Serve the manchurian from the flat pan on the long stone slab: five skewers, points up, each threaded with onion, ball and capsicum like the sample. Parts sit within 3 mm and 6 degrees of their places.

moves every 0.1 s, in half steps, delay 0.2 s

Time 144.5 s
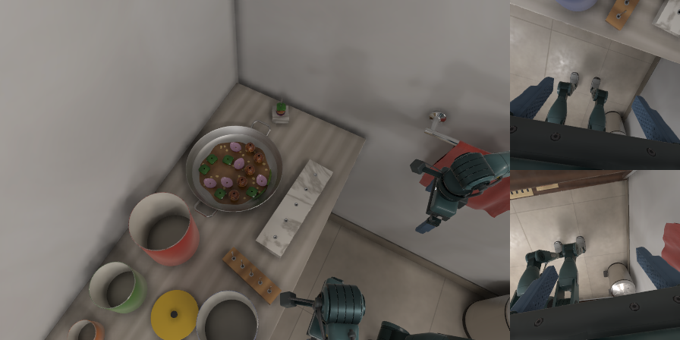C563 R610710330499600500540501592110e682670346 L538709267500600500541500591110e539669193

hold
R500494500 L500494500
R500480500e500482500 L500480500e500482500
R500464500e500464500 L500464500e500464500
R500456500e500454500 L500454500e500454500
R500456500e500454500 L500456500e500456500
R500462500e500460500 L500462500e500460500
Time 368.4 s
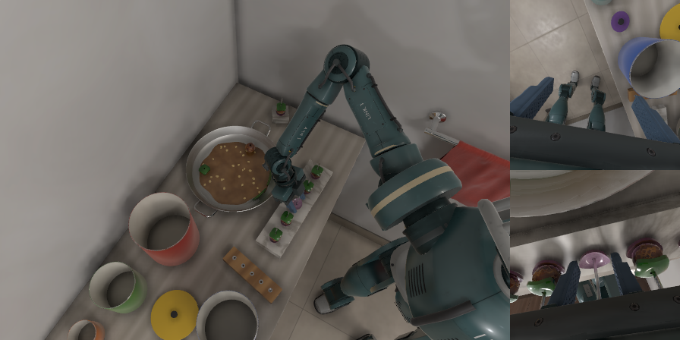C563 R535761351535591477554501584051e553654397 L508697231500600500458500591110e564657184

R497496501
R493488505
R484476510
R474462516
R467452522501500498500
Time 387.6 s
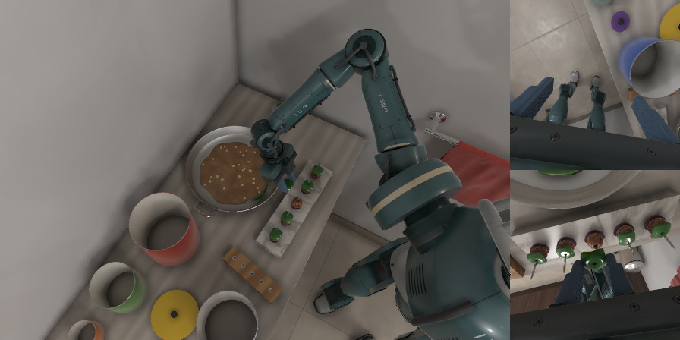C563 R526736357536591478553500585032e562643397 L508697231500600500458500591110e564657184

R532502480
R533504478
R532506480498502499500
R522512486
R512518493
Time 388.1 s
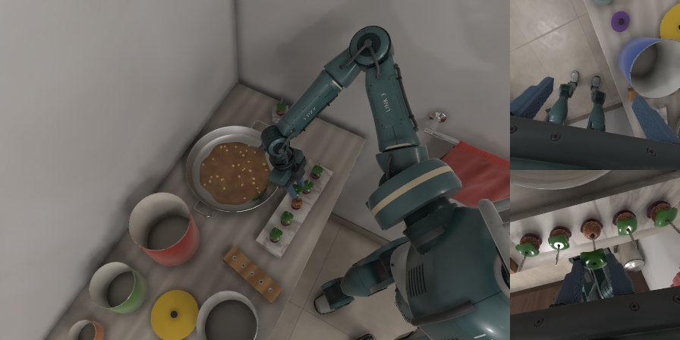C563 R534737352536591477554500584032e565641396 L508697231500600500458500591110e564657184

R506524496
R501532498
R497540501
R499546502
R499544502
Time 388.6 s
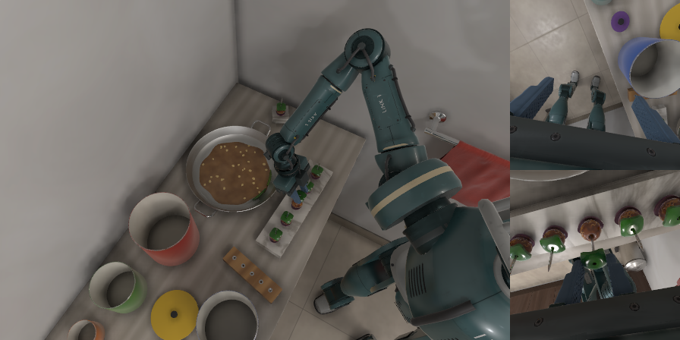C563 R535745351536590477554500584032e561644397 L508697231500600500458500591110e564657184

R499536502502498501500
R500526500
R500514500500500500500
hold
hold
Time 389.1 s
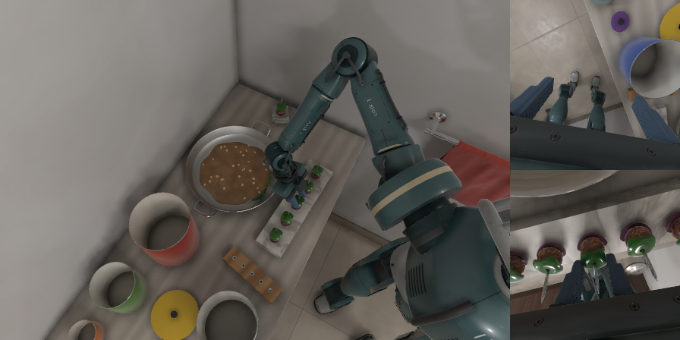C563 R535753351536591477553500585032e557649397 L508697231500600500458500591110e564657183

R500500500
hold
R500500500500500500506
hold
R499498502
R494494504
R485486508
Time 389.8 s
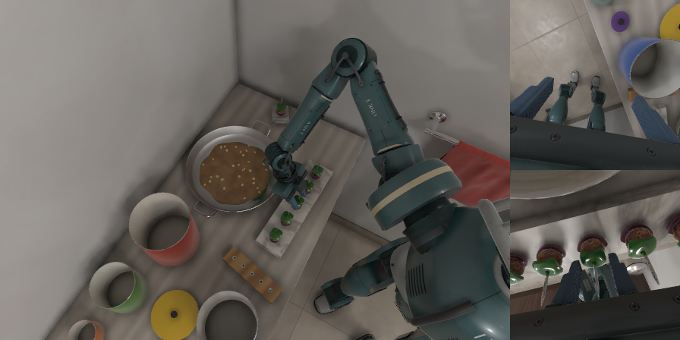C563 R535753351536590477553500585038e557649397 L508697231500600500458500591110e564657183

R475476514
R467466522500500500512
R467462531
R475464537500502500500
R495472542500506500500
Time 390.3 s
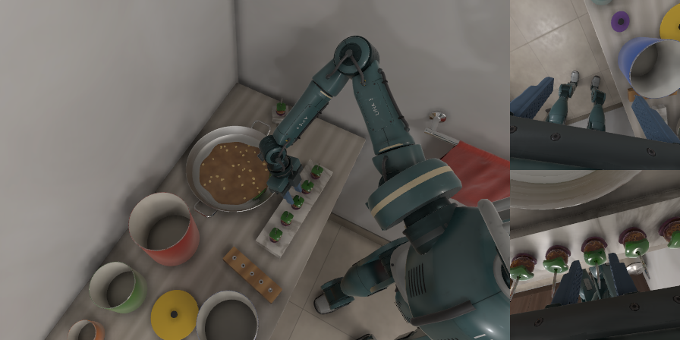C563 R529747355536591477553500585042e559647397 L508697231500600500458500591110e564657184

R516482548500508500500
R529490550502510501500
R533494547502510501500
R528496534500508500500
R518498522
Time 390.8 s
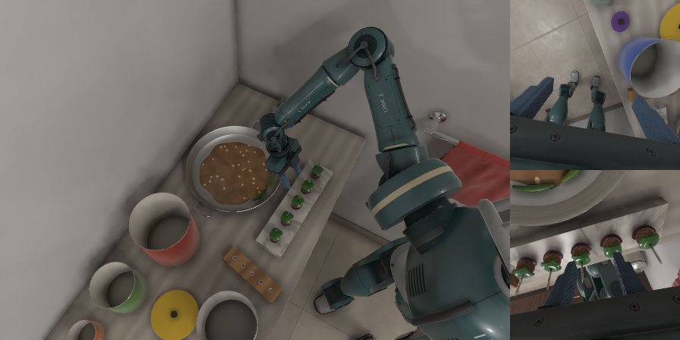C563 R531742367534591475559500581050e567639396 L508697231500600500458500591110e564657184

R510500512
hold
hold
hold
R504504495
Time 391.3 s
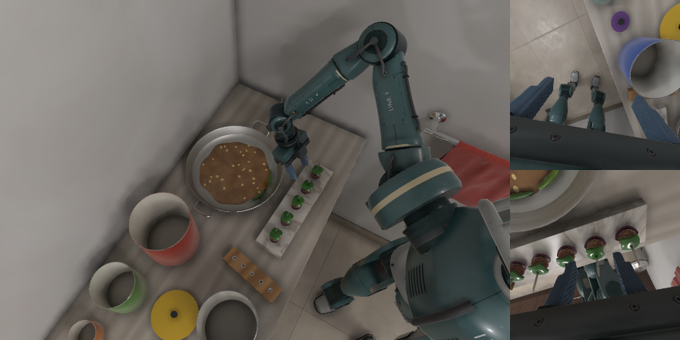C563 R535741371533591474561500579050e569638396 L508697231500600500458500591110e564657183

R511508492
R519516485500502500500
R527522477
R528528476
R526532479
R519534485
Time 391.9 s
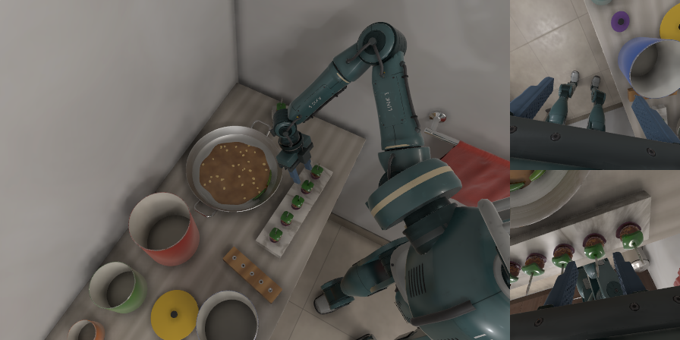C563 R539745368533591474561500579050e568638396 L508697231500600500458500591110e564657184

R512534490
R506530496
R503526499
R500518500
R498512499
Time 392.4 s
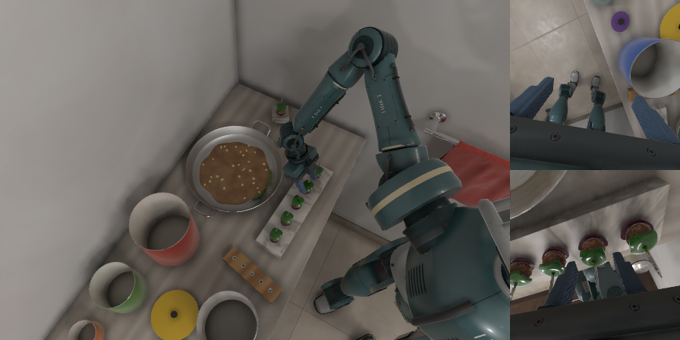C563 R543755365533591474562500579050e564642397 L508697231500600500458500591110e564657184

hold
hold
hold
R502502501
R502506501501500498500
R501510503
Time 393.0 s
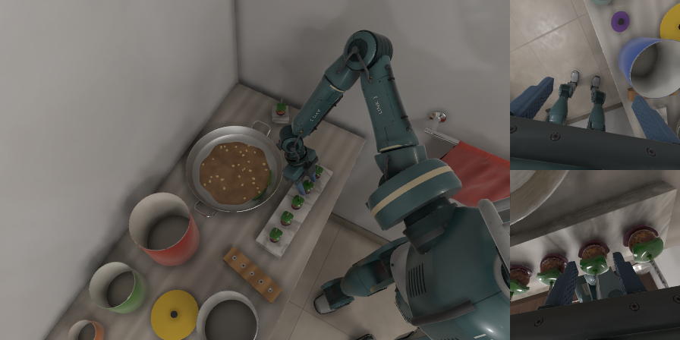C563 R543756365533591474562500579050e563643397 L508697231500600500458500591110e564657183

R501512503
R502514501
R502512501
R500510500
R500506500
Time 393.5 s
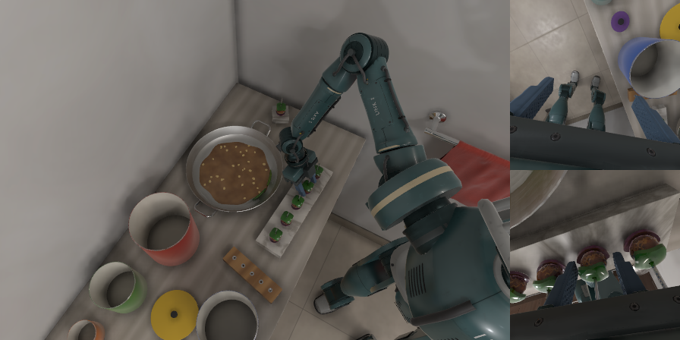C563 R543760365534591474562499579050e561646397 L508697231500600500458500591110e564657183

hold
hold
R500500500500500500497
R500500500500500500496
hold
R500500500500500500497
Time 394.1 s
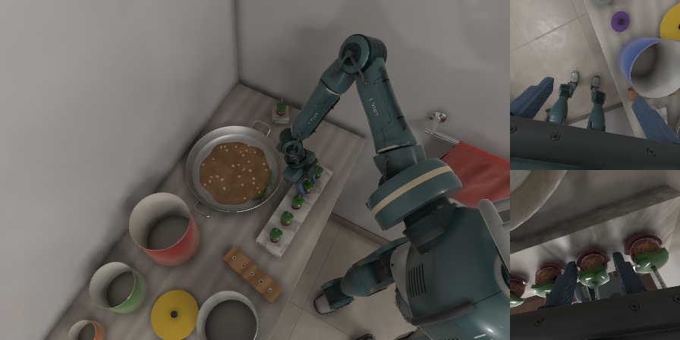C563 R543760365534591474562499579046e560646397 L508697231500600500458500591110e564657183

hold
hold
hold
hold
R500500500500500500497
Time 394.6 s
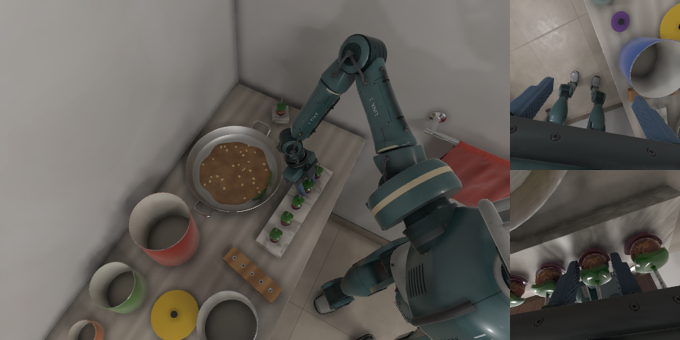C563 R543760365534591474562499579043e560646397 L508697231500600500458500591110e564657184

R500500500500500500496
hold
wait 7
R500502500500494500500
R500502500500490500500
R500500500500486500500
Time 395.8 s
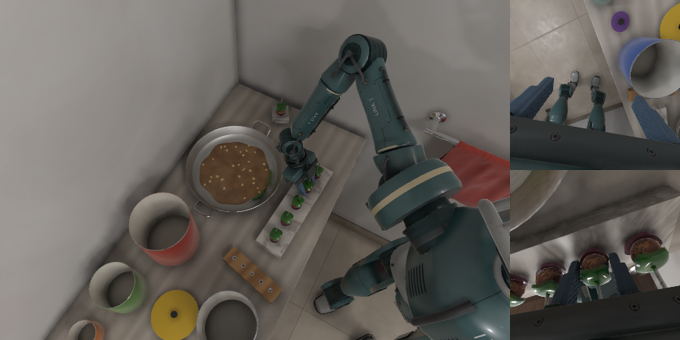C563 R543760365534591474561499579040e560646397 L508697231500600500458500591110e564657184

R500500500500484500500
R500500500500484500500
R500500500500488500500
R500500500500492500500
R500500500500498500510
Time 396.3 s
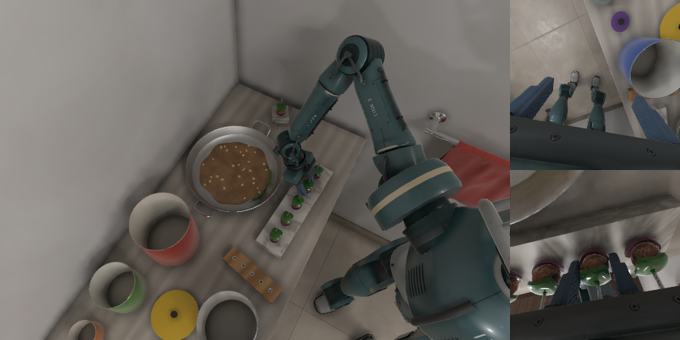C563 R543760365537591480550499587040e559647397 L508697231500600500458500591110e564657184

hold
hold
hold
hold
R500498500
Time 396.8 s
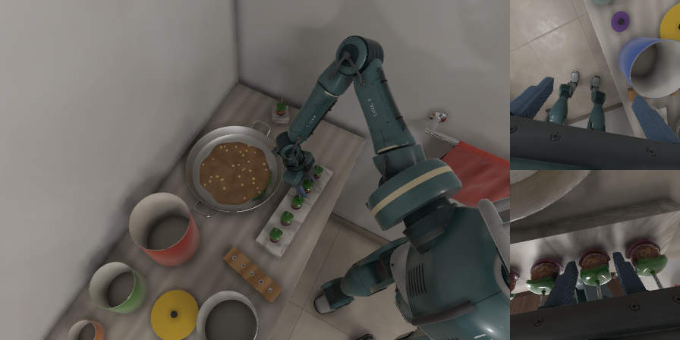C563 R543760365537591480549499587050e559647397 L508697231500600500458500591110e564657184

R500492500
R499484497500498500500
R498480499500496500500
R500478500498494499500
R500478500498494499500
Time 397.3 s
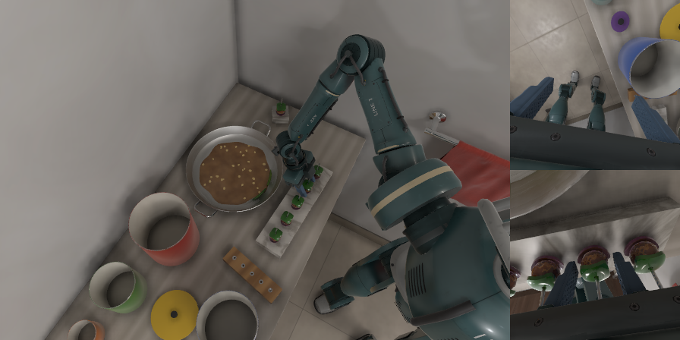C563 R543758365537591480548499588050e560645397 L508697231500600500458500591110e564657184

R498482499499494502500
R498488499499494502500
hold
hold
hold
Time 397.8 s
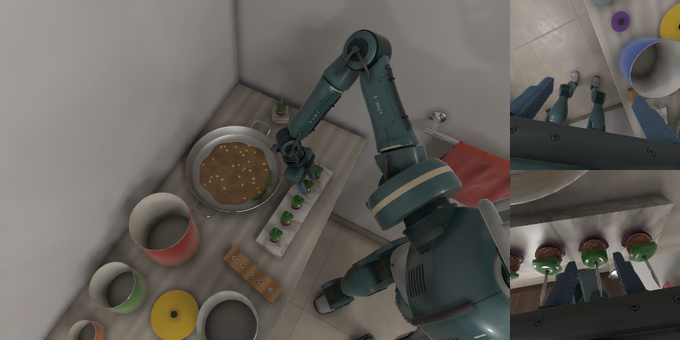C563 R543753365538591482543500590050e562643396 L508697231500600500458500591110e564657184

R502500501500502500497
R502502501500504500500
R501502503501506498497
R498502504501506498500
R501502503500506500497
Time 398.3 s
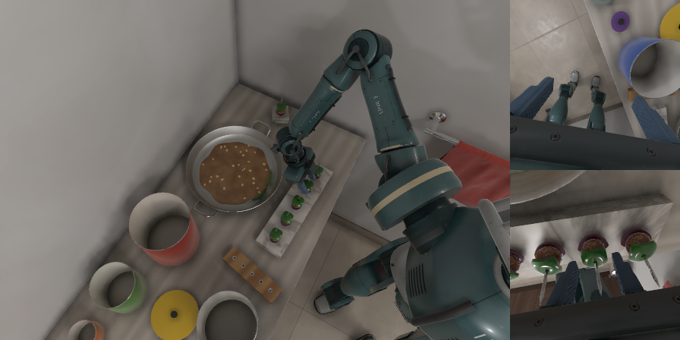C563 R543754365538591481545500589044e562643396 L508697231500600500458500591110e564657184

R501502503
R500502500500502500500
hold
R500500500
R500500500500500500497
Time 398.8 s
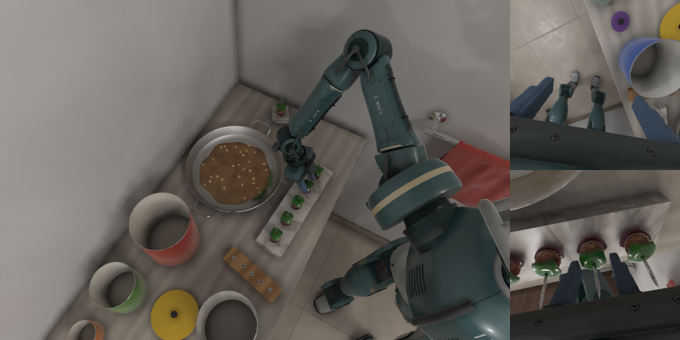C563 R543754366537590479548500588041e562643397 L508697231500600500458500591110e564657184

R500500500500500500496
R500500500
R500500500500500500497
hold
R500500500500500500497
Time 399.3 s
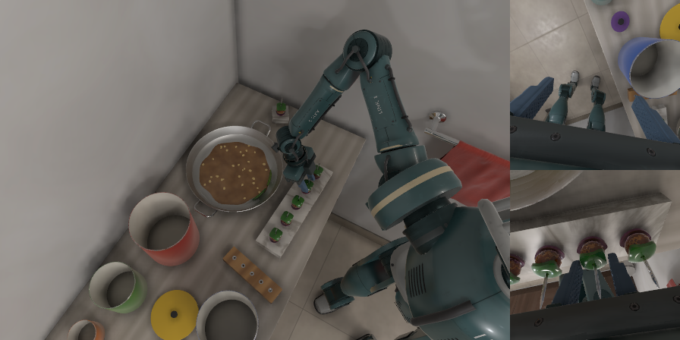C563 R543754366537590480548500588034e562643397 L508697231500600500458500591110e564657183

hold
hold
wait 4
R500498500
R500496500
R502496496502506501500
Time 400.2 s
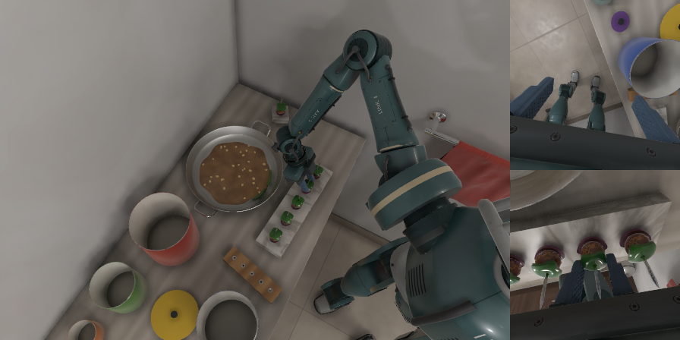C563 R543754366537590480548500588032e562643397 L508697231500600500458500591110e564657184

R501498494502512501500
hold
R500502500
hold
R500502500
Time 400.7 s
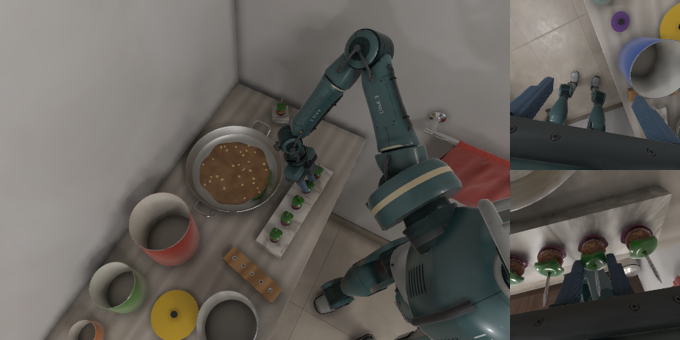C563 R543754365536591478553499585032e563642396 L508697231500600500458500591110e564657184

hold
hold
R500502500500502500500
R500502500498502499507
hold
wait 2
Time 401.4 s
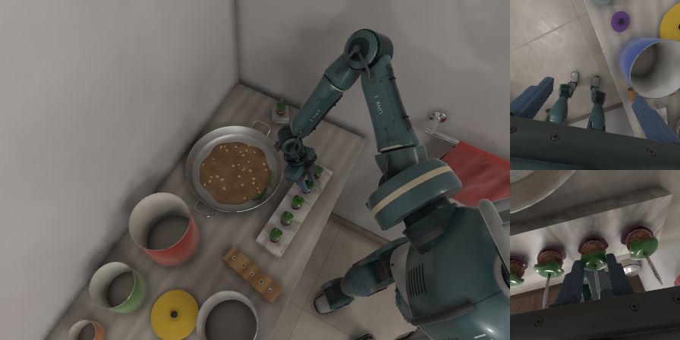C563 R543754365536590477553500585037e563643397 L508697231500600500458500591110e564657183

hold
R497494501
R494486504500500500511
R486474511
R478464518
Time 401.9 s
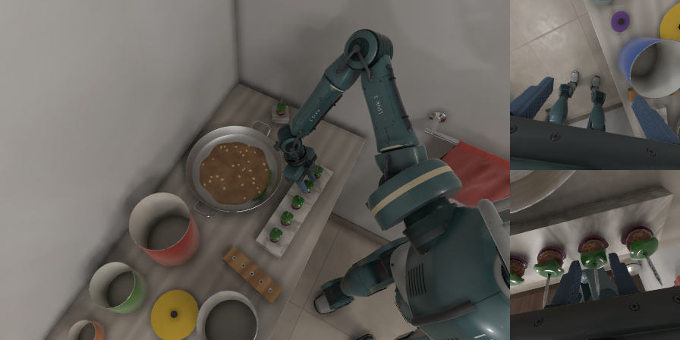C563 R543753365536590477553500585039e563642396 L508697231500600500458500591110e564657184

R470458525
R466458528e519496503
R472468522e514498503
R482480514
R492492507
